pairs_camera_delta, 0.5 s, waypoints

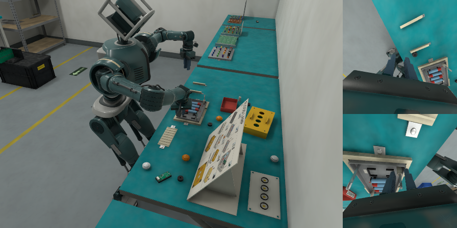R 48 -5 1382, -3 49 87, -100 4 -5, 24. L 104 -314 1634, -1 83 56, 55 47 -69, 24. Base. Camera 826, 2 -82 -57

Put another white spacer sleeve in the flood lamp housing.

R: position x=+4 y=-50 z=-36 rotation rx=+0.1 ry=+3.5 rz=+2.9 grip=+10
